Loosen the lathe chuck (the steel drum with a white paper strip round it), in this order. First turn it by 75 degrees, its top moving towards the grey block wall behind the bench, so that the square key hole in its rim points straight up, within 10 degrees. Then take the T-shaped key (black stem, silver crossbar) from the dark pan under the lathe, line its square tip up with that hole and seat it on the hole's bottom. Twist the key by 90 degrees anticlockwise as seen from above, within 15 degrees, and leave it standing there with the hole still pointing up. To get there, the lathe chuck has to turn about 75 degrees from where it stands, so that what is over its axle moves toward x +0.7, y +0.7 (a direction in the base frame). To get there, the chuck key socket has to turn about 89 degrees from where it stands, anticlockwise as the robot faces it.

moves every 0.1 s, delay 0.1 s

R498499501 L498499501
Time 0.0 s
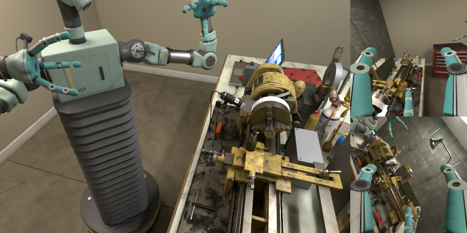C539 R428573400597507523524456413142t500418647i571541647m429541647e334623362 L526567478498507400407464500142t500582647i571459647m429459647e535631529

L496498495501506497500
L492497486504514493500
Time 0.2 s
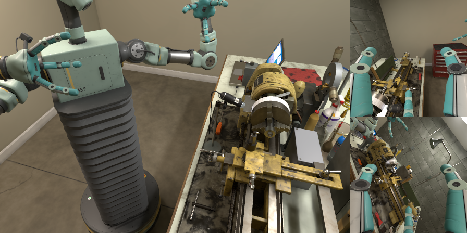C539 R427573400597507523524456413142t500418647i571541647m429541647e335623362 L525567478496507400407464501142t500582647i571459647m429459647e535631529

L490495474506525492500
L488493465506532496500
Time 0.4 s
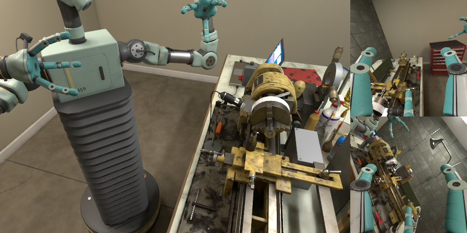C539 R427573400597507523524456413142t500418647i571541647m429541647e335623362 L523567474484512402406469512142t500582647i571459647m429459647e536629529

L491490461505533507500
L496488461505529519500
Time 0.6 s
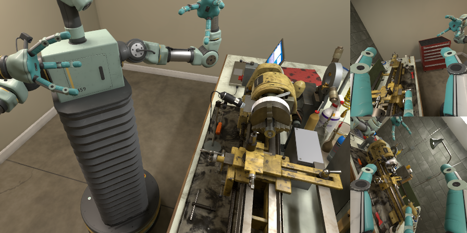C539 R428573400597507523524456413142t500418647i571541647m429541647e334623362 L521565467463515408411467530142t500582647i571459647m429459647e537625529

L502486465506522530500
L507486468508515536500
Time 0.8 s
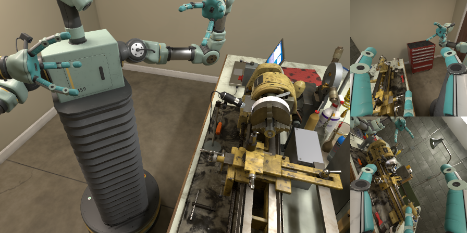C539 R428573400597507523524456413142t500418647i571541647m429541647e334623362 L521563460447512416423452542142t500582647i571459647m429459647e538622528

L510487472510510538500
L512488474512507538500
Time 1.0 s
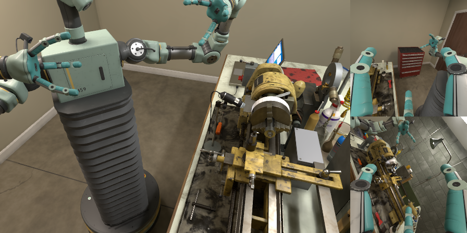C539 R428573400597507523524456413142t500418647i571541647m429541647e334623362 L523561455440503420439433543142t500582647i571459647m429459647e538621527

L513489476514505538500
L514490476515505538500
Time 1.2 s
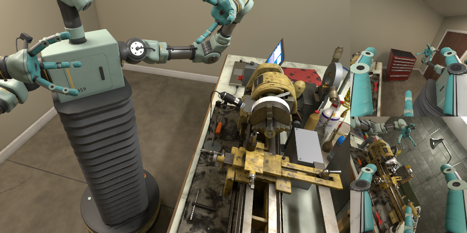C539 R428573400597507523524456413142t500418647i571541647m429541647e334623362 L525559451437495423458418539142t500582647i571459647m429459647e539620525

L514492476516504538500
L515493476516504538500
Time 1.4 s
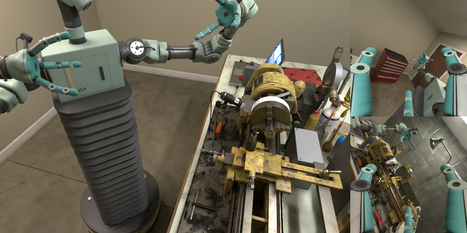C539 R427573400597507523524456413142t500418647i571541647m429541647e334623362 L528557446436488424480407531142t500582647i571459647m429459647e539620524

L514494477517504537500
L515495478517505537500
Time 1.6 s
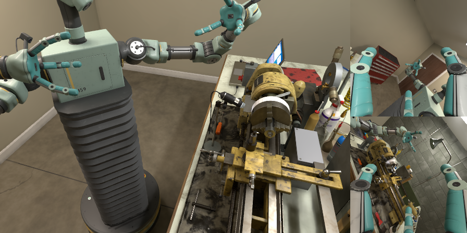C539 R427573400597507523524456413142t500418647i571541647m429541647e334623362 L531556442438481424503402521142t500582647i571459647m429459647e540620523

L514495478517505537500
L514496478517505537500
